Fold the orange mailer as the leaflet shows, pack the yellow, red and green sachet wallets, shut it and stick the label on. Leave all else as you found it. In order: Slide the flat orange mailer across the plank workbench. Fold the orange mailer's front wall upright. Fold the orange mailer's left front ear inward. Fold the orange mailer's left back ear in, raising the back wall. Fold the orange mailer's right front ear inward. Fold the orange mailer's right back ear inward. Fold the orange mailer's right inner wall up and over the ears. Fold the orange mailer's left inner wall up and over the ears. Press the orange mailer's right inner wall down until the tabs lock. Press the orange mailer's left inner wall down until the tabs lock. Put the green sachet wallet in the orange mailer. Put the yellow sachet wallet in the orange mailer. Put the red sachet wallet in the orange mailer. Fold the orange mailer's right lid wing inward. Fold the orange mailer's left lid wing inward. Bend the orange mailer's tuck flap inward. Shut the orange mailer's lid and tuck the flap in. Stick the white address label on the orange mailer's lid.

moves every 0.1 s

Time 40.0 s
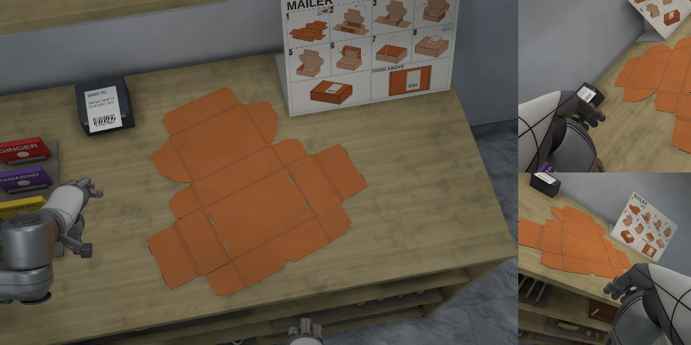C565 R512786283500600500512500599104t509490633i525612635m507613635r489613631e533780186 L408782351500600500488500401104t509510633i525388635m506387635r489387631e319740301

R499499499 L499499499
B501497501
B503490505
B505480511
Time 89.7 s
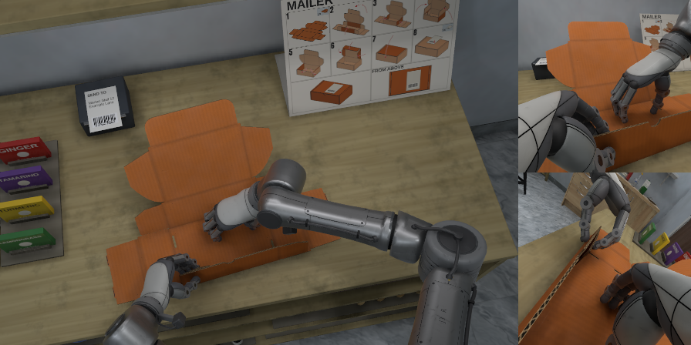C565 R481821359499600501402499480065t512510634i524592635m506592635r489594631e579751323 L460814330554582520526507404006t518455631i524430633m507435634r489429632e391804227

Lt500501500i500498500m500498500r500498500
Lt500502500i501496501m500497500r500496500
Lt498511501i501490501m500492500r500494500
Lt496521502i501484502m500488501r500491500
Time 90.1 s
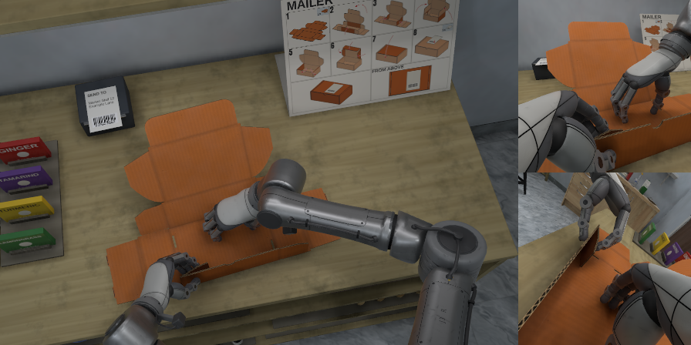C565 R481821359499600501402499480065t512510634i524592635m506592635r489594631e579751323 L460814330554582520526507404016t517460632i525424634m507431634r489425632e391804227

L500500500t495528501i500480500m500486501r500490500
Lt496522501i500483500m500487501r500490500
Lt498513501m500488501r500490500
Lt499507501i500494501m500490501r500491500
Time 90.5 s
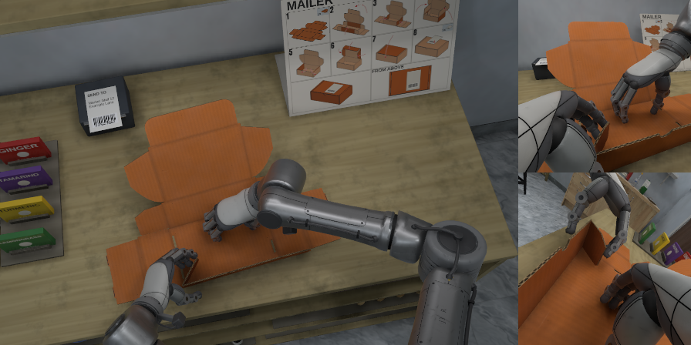C565 R481821359499600501402499480065t512510634i524592635m506592635r489594631e579751323 L460814330554582520526507404061t513486633i525403635m507415635r489414632e391804227

Lm500493500
hold
Li500501500
hold
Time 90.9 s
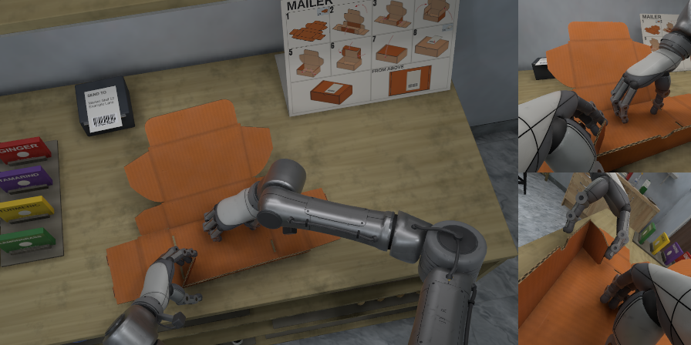C565 R481821359499600501402499480065t512510634i524592635m506592635r489594631e579751323 L460814330554582520526507404072t512491634i525399636m507407635r488406632e391804227

L500499501
L500499502
hold
L500500502
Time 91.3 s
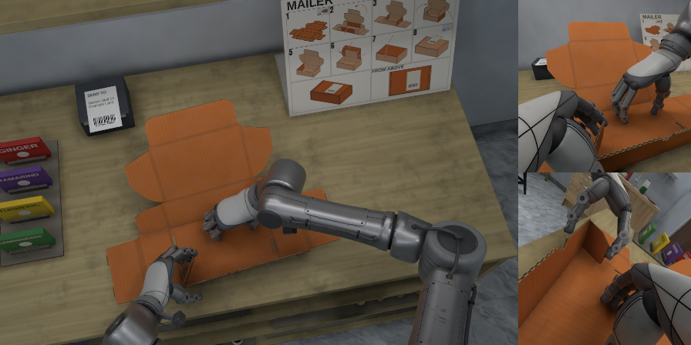C565 R481821359499600501402499480065t512510634i524592635m506592635r489594631e579751323 L460814331554582520526507404072t512491634i525400636m507406635r488406632e391804227

L500499503i500501500
L500499503i500502500
L499499502i500503500
L499500502i500503500
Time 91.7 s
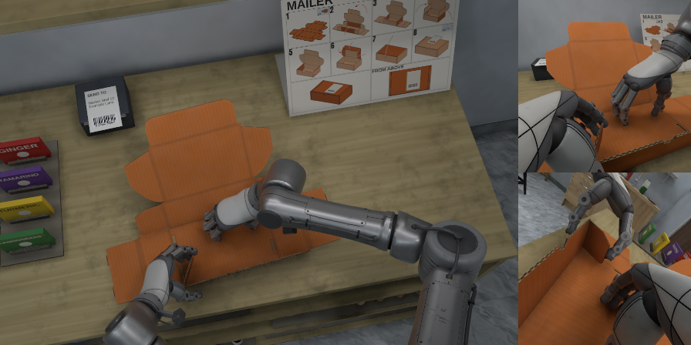C565 R481821359499600501402499480065t512510634i524592635m506592635r489594631e579751323 L460814332554582520526507404071t512491634i525402635m507406635r488406632e391804229

L497499502i500503500
L495499502i500503500
L494499501i500503500
L494500501
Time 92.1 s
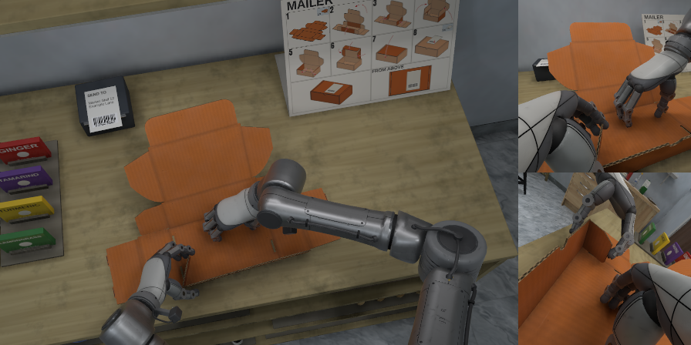C565 R481821359499600501402499480065t512510634i524592635m506592635r489594631e579751323 L458813333554582520526507404069t512491634i525406635m507406635r488406632e390803229

L493500501
L493499501
L493499501
L492497501
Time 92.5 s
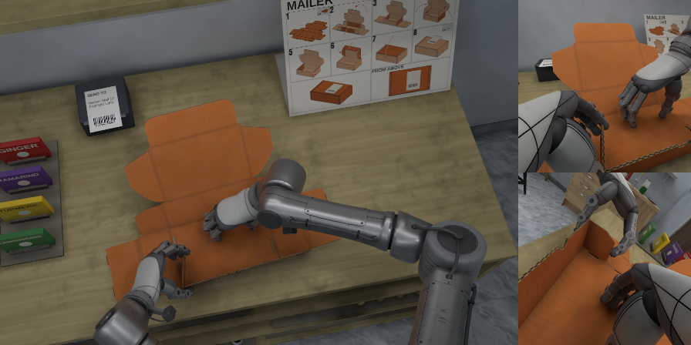C565 R481821359499600501402499480065t512510634i524592635m506592635r489594631e579751323 L455813333554582520526507404069t512491634i525407635m507406635r488406632e388802229

L488485499
L482472495e479489505
L470472491e468484497
L459482491e462480488
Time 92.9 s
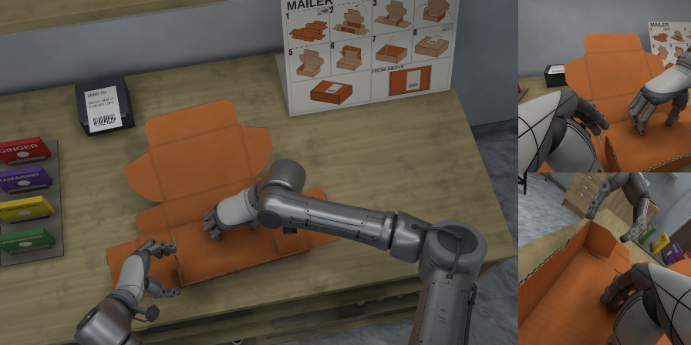C565 R481821359499600501402499480065t512510634i524592635m506592635r489594631e579751323 L449805332554582520526507404069t512492634i525407635m507406635r488406632e379798228

L456496505499502500500
L460507523497504501500
L469513539496505502500
L476516547496504503500
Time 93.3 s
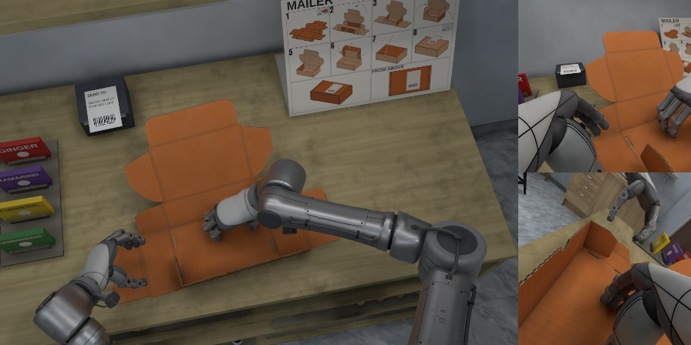C565 R481821359499600501402499480065t512510634i524591635m506592635r489594631e579751323 L430806339554583515521504402069t512491634i525407635m507406635r488406632e366788232

L480517550497504503500
L481517550497505503500
L481515550497505503500
L482513552498503503500
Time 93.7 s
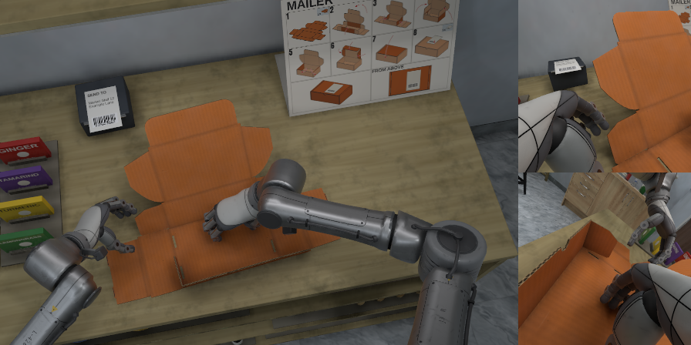C565 R481821359499600501402499480065t512510634i524591635m506592635r489594631e579751323 L423813357552585507514500401069t512491634i525407635m507406635r488406632e364780250

L486510553499501502500
L492508551
L505507533500500501500
L517508514
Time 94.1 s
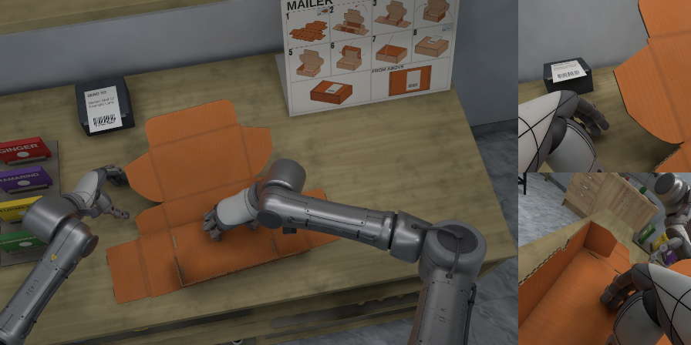C565 R481821359499600501402499480065t512510634i525591635m506592635r489594631e579751323 L418817379551586504512497401069t512491634i525407635m507406635r488406632e369775266

L524509503
L524508500
L515500493
L506493485500500499500e493502491
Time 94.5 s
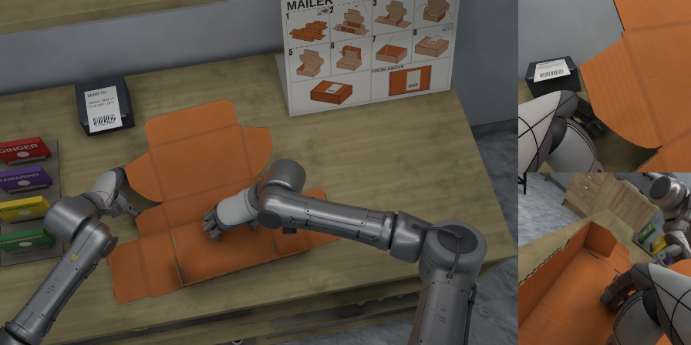C565 R481821359499600501402499480065t512510634i525592635m506592635r489594631e579751323 L427819379550587504512498401068t512491634i525407635m507406635r489406632e374778267

L502489480499500494500e487500486
L504490479498500488500
L508493479497499484500
L512497480497499484500t500501499
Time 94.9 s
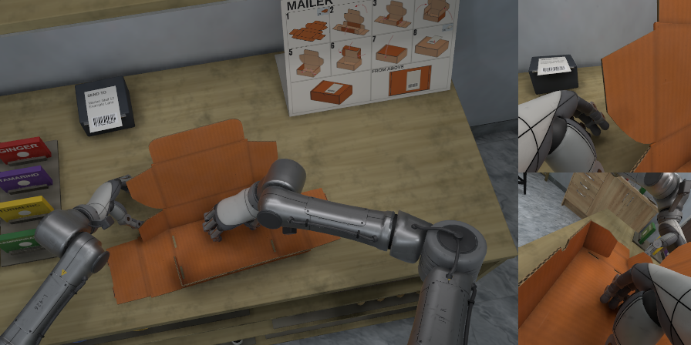C565 R481821359499600501402499480066t512510634i525591635m506592635r489594631e579751323 L428815371559581503512495401068t512491634i525407635m507406635r489406632e370780260

L515500483498499484500
L516501486499499484500
L517501490500499484500t500502500
L518499495501499485500t500503500
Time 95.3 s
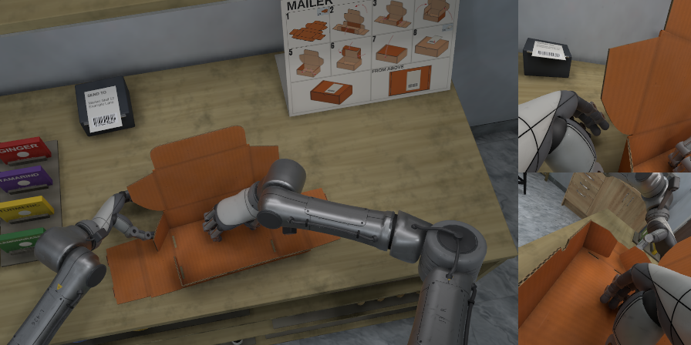C565 R481821359499600501402499480066t512510634i525591635m506592635r489594631e579751323 L436814364578563503512490401067t512490633i525407635m507406635r489406632e371785253

L519499499501498485500
L517501501501498486500
L511501501501499491500
Lt500501501
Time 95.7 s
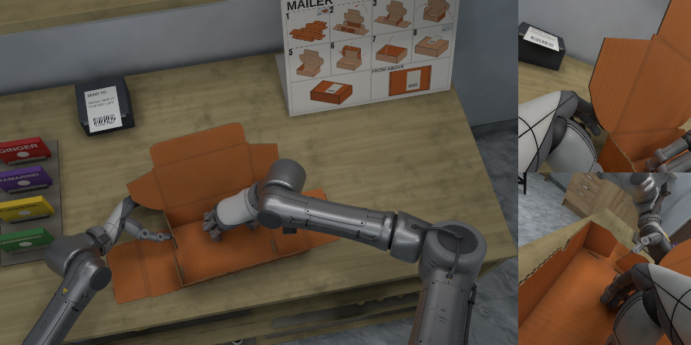C565 R481821359499600501402499480065t512510634i525591635m506592635r489594631e579751323 L442814364588548505512489401069t512492633i525407635m507406635r489406632e375788252

hold
Lt500500501
L501500500t500498500i500502500m500502500r500501500
L505501500500499500500t501497500i500505500m500505500r500505500
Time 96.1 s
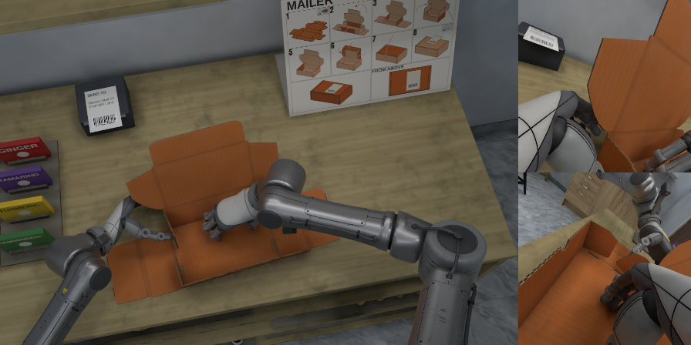C565 R481821359499600501402499480066t512510634i525591635m506592635r489594631e579751323 L443814364588547506512489401070t511493634i525407635m507407635r489406632e375788251

L510502500
L512502500500498500500t501496500i500505500m500505500r500505500
L510502500500497500500t501496500i500505500m500505500r500505500
L508502500500497500500t500501500i500505500m500505500r500505500
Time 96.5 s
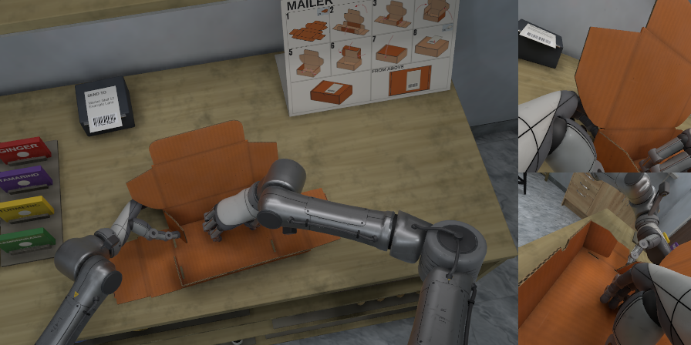C565 R481821359499600501402499480066t512510634i525591635m506592635r489594631e579751323 L447814364588547508515489402058t512488634i525415635m507414635r489414632e379791251

L507502501500497500500i500505500m500505500r500505500
L506502501500497500500i500505500m500505500r500505500
L505502500501498500500i500505500m500505500r500505500
L504501500502498500500i500505500m500505500r500506500
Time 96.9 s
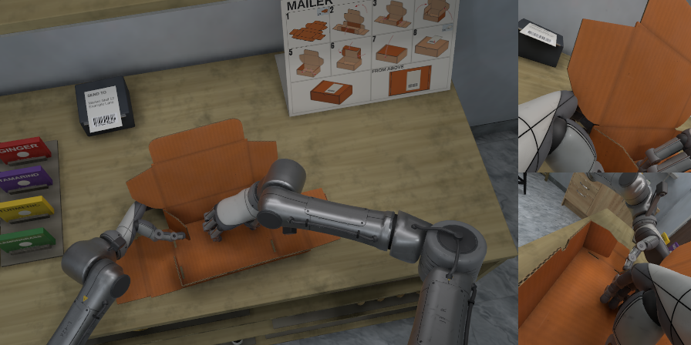C565 R481821359499600501402499480066t512510634i525591635m506592635r489594631e579751323 L449815365588547511518490402054t512491634i525421635m507420635r489420632e382794250

L503499500504498501500i500505500m500505500r500506500
L504499499505498501500i500505500m500505500r500506500
L504499499504499501500i500505500m500505500r500506500
L503499499504499501500i500505500m500505500r500506500
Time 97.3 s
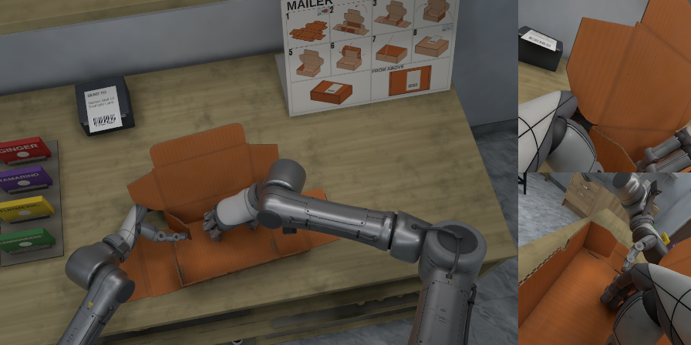C565 R481821359499600501402499480066t512510634i525591635m506592635r489594631e579751323 L450815365587547516520495402049t512491634i525426636m507426635r489427632e385796247

L503499499504499501500i500505500m500505500r500506500
L503499498503499501500i500505500m500505500r500506500
L503500498502499501500i500501500m500505500r500506500
Lm500505500r500506500
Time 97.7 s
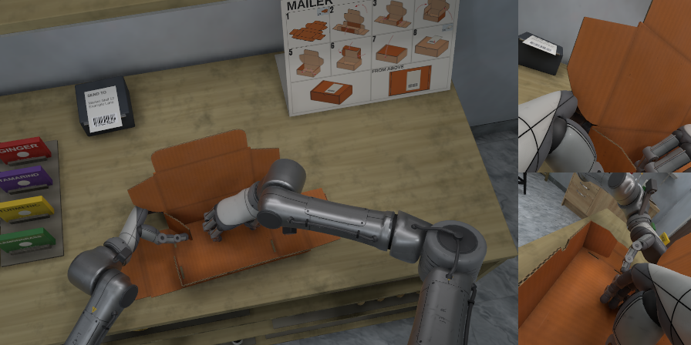C565 R481821359499600501402499480066t512510634i525591635m506592635r489594631e579751323 L450815364586546520522500402044t512491634i525430636m507433636r489436632e387798245

L503500499m500506500r500506500
L502500498m500503500r500506500
Lt501483499i499508498m499503498r500500499
L502501499500499501500t503469495i498515495m499506496r500499499
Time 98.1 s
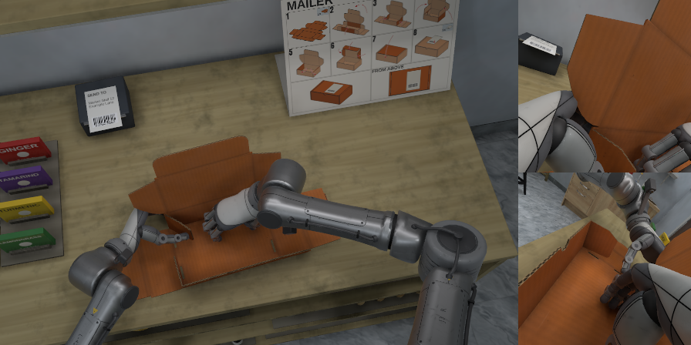C565 R481821359499600501402499480066t512510634i525591635m506592635r489594631e579751323 L450815364586547520522500403033t513484634i525433635m506436635r489439632e387798244

L502501502t503462492i498519493m499510495r500500499
L500500503500499500500t500476494i498517493m500511495r500504498
L499500503500499500500t498484495i498517495m500514496
L499500502t497490497i498514496r500503499
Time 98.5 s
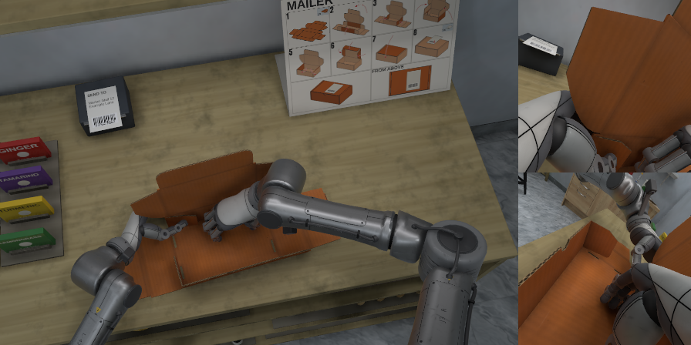C565 R481821359499600501402499480066t512510634i525592635m506593635r489594631e579751323 L451815365586547521524500403003t517463631i524443632m507444632r489442630e389799245

Lt496494498i499512497m499510498r500500501
Lt496489497i498512496m499510497
Lt496484495i498513495m499510496r500501500
Lt497480493i497513494m499510495r500503499
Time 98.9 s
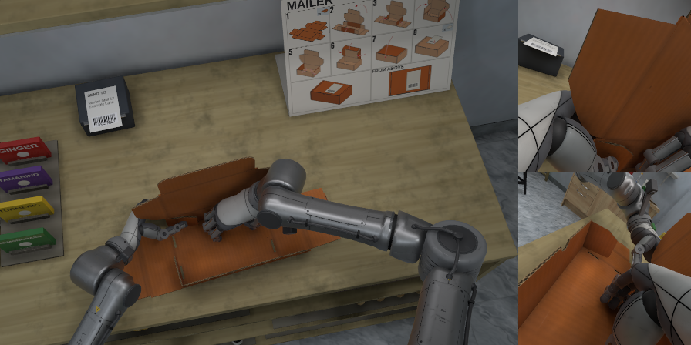C565 R481821359499600501402499480066t512510634i525592635m506592635r489594631e579751323 L450815365586547521524500403003t516467632i525448633m508448634r489442630e389799245

Lt496479493
Lt497475491i495516494m498513494
Lt497474491r500501500
Lt497474491r500501500
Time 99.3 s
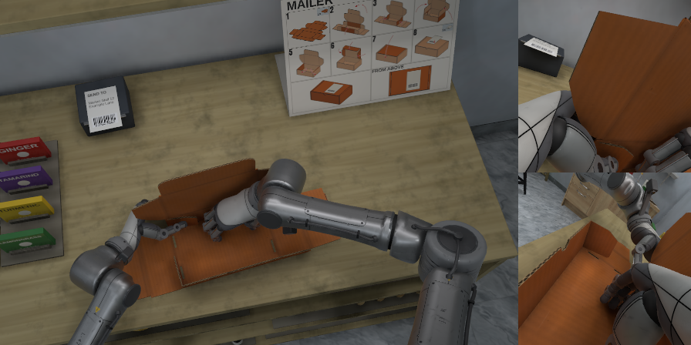C565 R481821359499600501402499480066t512510634i525591635m506592635r489594631e579751323 L450815365586547521524500403002t516467633i523449635m505449635r489445630e389799245

Lt496473491i496517492m500514493
Rt500499500i500502500 L502502499500500500500t496473490r500501500
L502503498504500501500t495473490r500501500
L503504497509500502500t495472489i496514493
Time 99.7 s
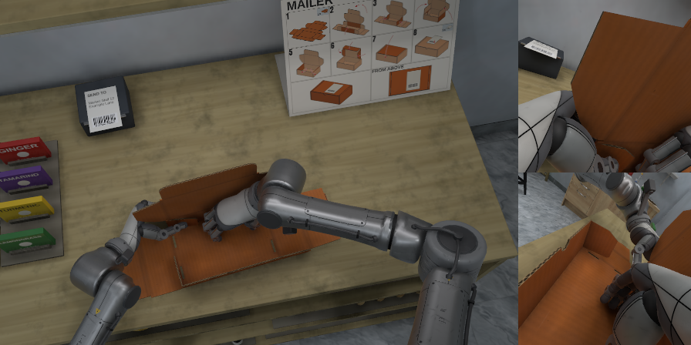C565 R481821359499600501402499480066t512510634i524592635m506592635r489594631e579751323 L450815365585547524524505403002t516468633i525450634m506450635r489446630e389799244

Rt500499500 L503507497510500503500t495472489m499512492r500501500
L502510498507500502500t494472489
Rt500498500 L502511499503500501500t494473490i497516492m499512493r500501500
R502506499 Lt503471489i497518492m498510495r500501500
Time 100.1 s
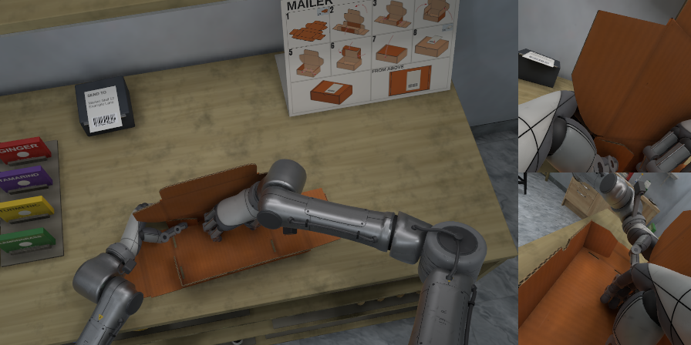C565 R481821359499600502402499480066t512510633i524592635m506592635r489594631e579751323 L450815365584546528524514404002t516467633i523448635m507449635r489447630e390800242

R504493497i501503501 Lt503471489
R507476494t500497501m501502501 Lt503471489r500501500
R513459494t500499500i501500500m501501500 Lt503471489m497509495r500501500
R520454494499501500500m500500499 Lt503471489
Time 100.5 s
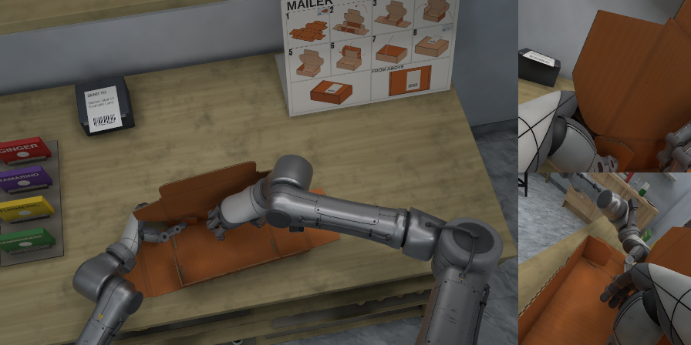C565 R484813357499600502402500480070t512507634i525594636m507594636r489594631e584746323 L450815365585545528524514404002t516467633i524448635m507449635r489448630e390800242

R525462492496506502500t500501500i500499500m500499500 Lt503471488r500501500
R526474490494512504500 Lt503471489m500510494
R523487488493515505500 Lt503471489r500501499
R520497488492516506500 Lt503471489r500501499
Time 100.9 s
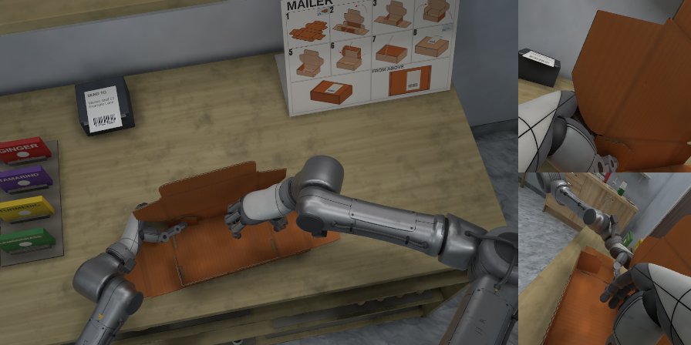C565 R495801352493600495400493498069t512508634i525593636m507593636r489594631e597740317 L450815365585545528524514404002t516466633i524448635m504449635r489449629e390800242

R518502488492517506500 Lt503471489
R517503489492517506500e524499479 Lt503471489
R516503488492516506500 Lt503471489
R516504488492516506500 Lt503471489
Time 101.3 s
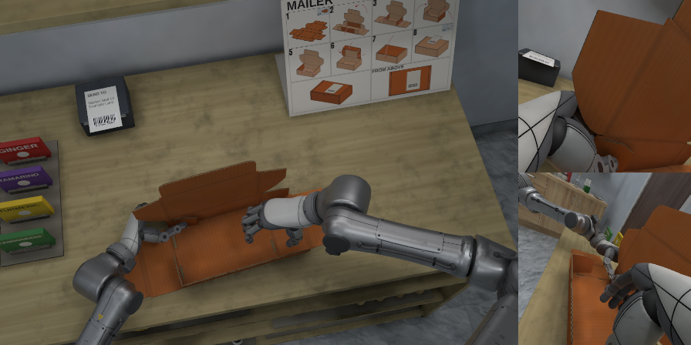C565 R502802347482597486404486523068t512508634i525593636m507593636r489594631e608740307 L450815365585545528524514404002t516466633i524448635m503449635r489449629e390800242

R517504488493517506500 Lt503471489
R517504488493517506500 Lt503471489
R516503487493516506500 Lt503471489
R516504487492516506500 Lt503471489
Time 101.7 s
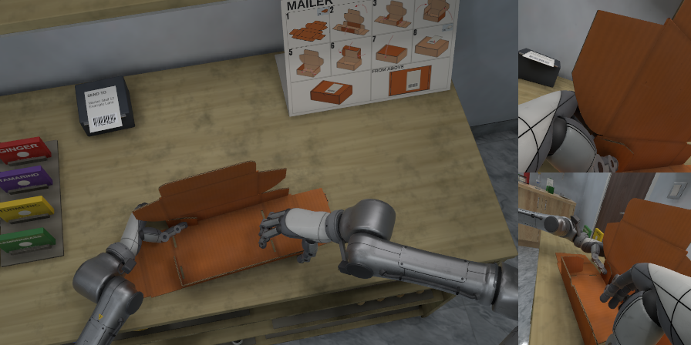C565 R508803341470594482414481547068t512508634i525593636m507593636r489594631e617741296 L450815365585545528524514404002t516466633i524448635m503449635r489449629e390800242

R516504488492517505500 Lt503471489
R517504487493517505500 Lt503471489
R516504486493516506500 Lt503471489
R516504487493516506500 Lt503471489
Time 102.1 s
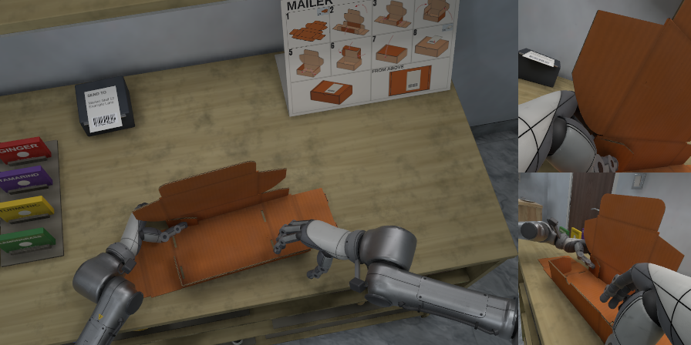C565 R514804336459589481428481566068t512508634i525593636m507593636r489594631e624744283 L450815365585545528524514404002t516466633i524448635m503449635r489449629e390800242

R516504488493517506500 Lt503471489
R516504487493517506500 Lt503471489
R516504486493516506500 Lt503471489
R515504488493515505500 Lt503471489
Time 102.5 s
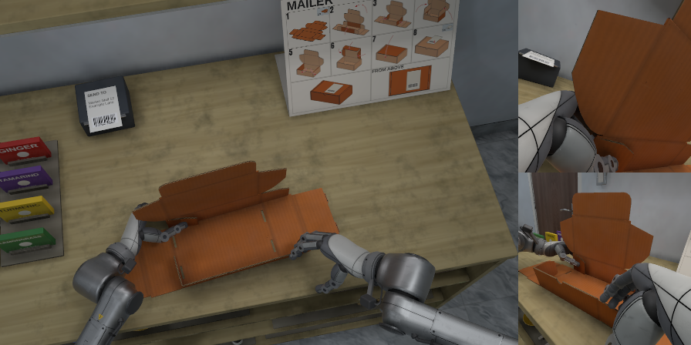C565 R521805331446583484450484585068t512508634i525593636m507593636r489594631e628750265 L450815365585545528524514404002t516466633i524448635m503449635r489449629e390800242

R509503492495510503500 Lt503471489
Lt503471489
Lt503471489
Lt503471489
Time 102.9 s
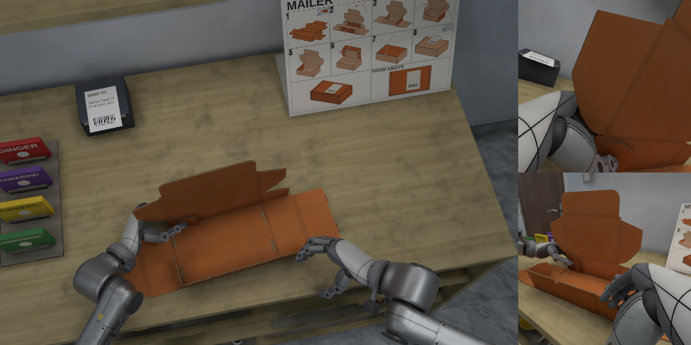C565 R523805329444581485456486588068t512508634i525593636m507593636r489594631e629754259 L450815365585545528524514404002t516466633i524448635m503449635r489449629e390800242

Lt503471489
R500500500 Lt503471489
Lt503471489
R500500501 Lt503471489
Lt503471489
R500500500 Lt503471489
Lt503471489
Lt503471489
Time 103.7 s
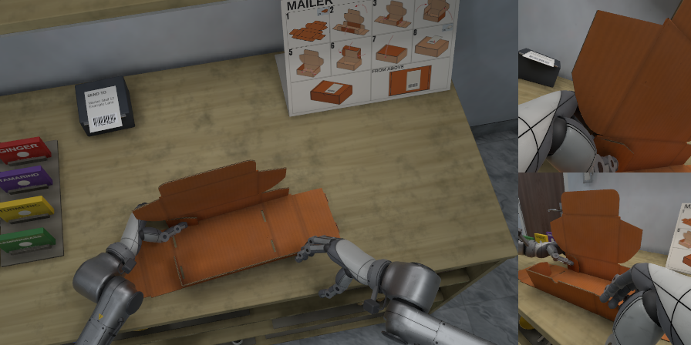C565 R523805329444581484455486588068t512508634i525593636m507593636r489594631e629753259 L450815365585545528524514404002t516466633i524448635m503449635r489449629e390800242

R501506499 Lt503471489
R504518497 Lt503471489
R505526496 Lt503471489
R503528497 Lt503471489
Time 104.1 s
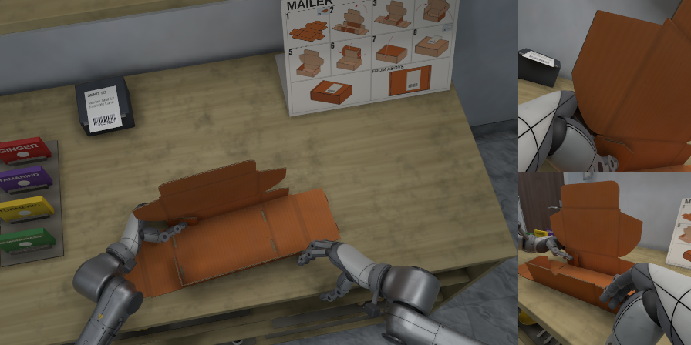C565 R524812329444581484455486588068t512508634i525593636m507593636r489594631e628755257 L450815365585545528524514404002t516466633i524448635m503449635r489449629e390800242

R502520503 Lt503471489
R504508511 Lt503471489
R504499517 Lt503471489
R501496519 Lt503471489
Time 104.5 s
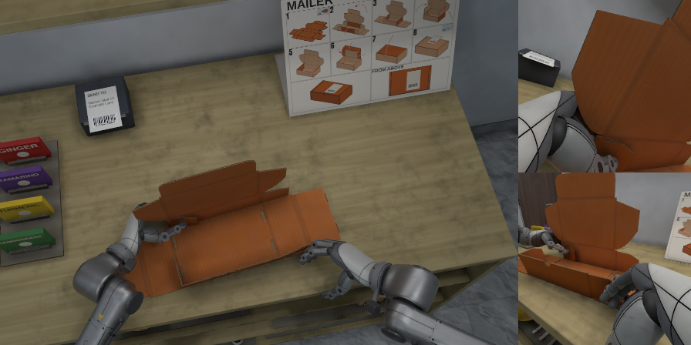C565 R526817332444581484455486588068t512508634i525593636m507593636r489594631e627756261 L450815365585545528524514404002t516466633i524448635m503449635r489449629e390800242

R498496520 Lt503471489
R495496520499500499500m500501499 Lt503471489
R492496519498501498500 Lt503471489
R488495517497503498500 Lt503471489
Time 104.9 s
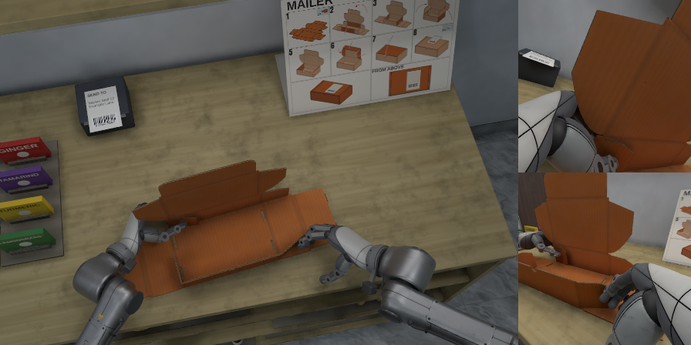C565 R524815340444581483456488589068t512508634i525593636m507593635r489594631e625755268 L450815365585545528524514404002t516466633i524448635m503449635r489449629e390800242

R485496514497504499500 Lt503471489
R483497511498505499500i500501499 Lt503471489
R482498508500505499500 Lt503471489
R480499505501505500500 Lt503471489
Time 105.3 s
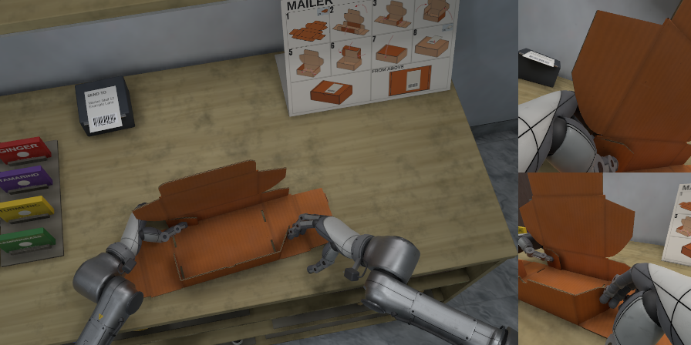C565 R519814345445582484460492591067t512508634i525591635m507593635r489594631e620764271 L450815365585545528524514404002t516466633i524448635m503449635r489449629e390800242

R480499502501505500500i500503500 Lt503471489
R479499499500505500500i500504500 Lt503471489
R483500497500504500500 Lt503471489
R491500498 Lt503471489
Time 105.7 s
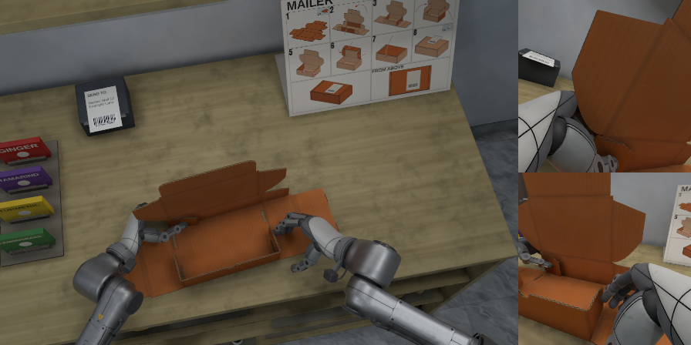C565 R510814346444582488468491594069t512508634i524594635m507593635r489594631e612775269 L450815365585545528524514404002t516466633i524448635m503449635r489449629e390800242

Lt503471489
Lt503471489
R500500500500500500500 Lt503471489
R497500499t501503500i500496501m500497501r500497500 Lt503471489
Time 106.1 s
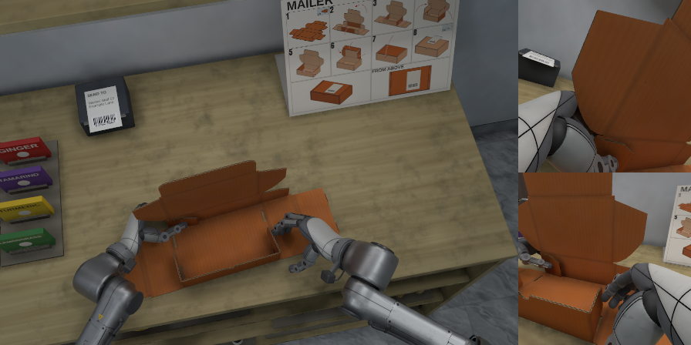C565 R509814346443582489468491594069t512508634i524595635m507593635r489594631e612776268 L450815365585545528524514404002t516466633i524448635m503449635r489449629e390800242

R491500498t501505500i500494500m500495500r500495500 Lt503471489
R488500497m500495500r500495500 Lt503471489
R488500497t501504500i501496500m500495500r500495500 Lt503471489
R490500496499500500500t501504500i501495500m500495500r500495500 Lt503471489
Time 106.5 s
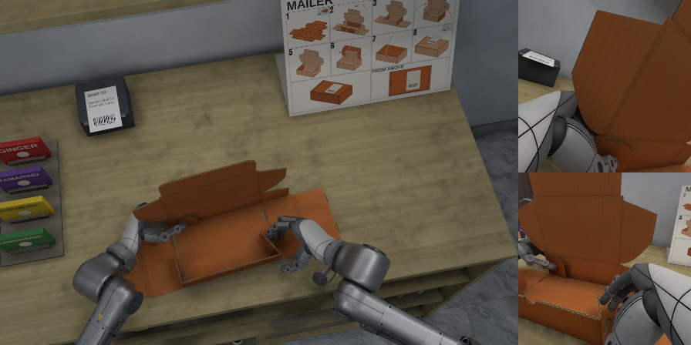C565 R505814345443582489468491594059t512513634i524589635m507588635r489589631e609779269 L450815365585545528524514404002t516466633i524448635m503449635r489449629e390800242

R491500496t501504500i500495500m500495500r500495500 Lt503471489
R492501496t501504500i500495500m500495500r500495500 Lt503471489
R494501496t501504500i500501500m500495500r500495500 Lt503471489
R495501496t501504500m500495500r500495500 Lt503471489
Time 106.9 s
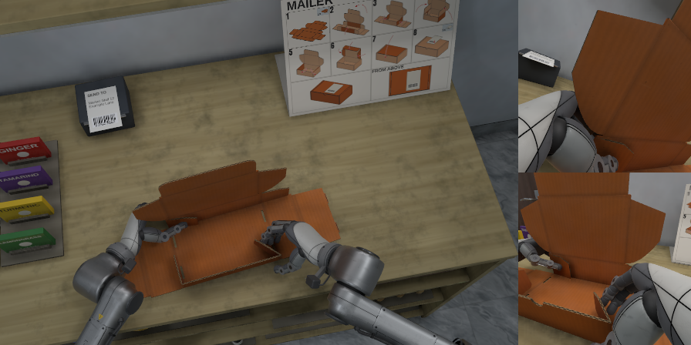C565 R502814343443582488468492594047t513519634i525585635m507580635r489581631e607781268 L450815365585545528524514404002t516466633i524448635m503449635r489449629e390800242

R495500497t501504500m500495500r500495500 Lt503471489
R496500498t501504500m500495500r500495500 Lt503471489
R497500499499500499500t501504500m500495500r500495500 Lt503471489
R497500499t501504500m500495500r500495500 Lt503471489
